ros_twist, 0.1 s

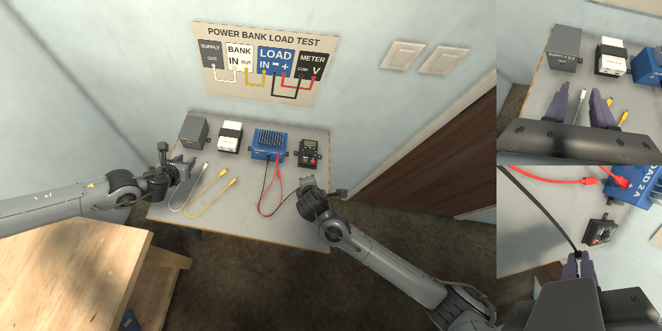R 529 -225 98, 64 -24 -73, 76 35 55, 10. L 595 221 149, 75 -14 -65, -19 -98 0, 36. Base. Head 0 62. Camera 224 0 808, 47 0 -88, 0 -100 0

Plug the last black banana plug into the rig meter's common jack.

right_twist: {linear: {x: 0.064, y: -0.009, z: 0.056}, angular: {x: 1.13, y: -0.34, z: -0.53}}
right_gripper: {position: 0.000}
left_twist: {linear: {x: 0.000, y: 0.000, z: 0.000}, angular: {x: 0.00, y: 0.00, z: 0.00}}
left_gripper: {position: 0.036}
cmd_vel: {linear: {x: 0.000, y: 0.000}, angular: {z: 0.00}}
head: {pan: 0.00, tilt: 0.00}
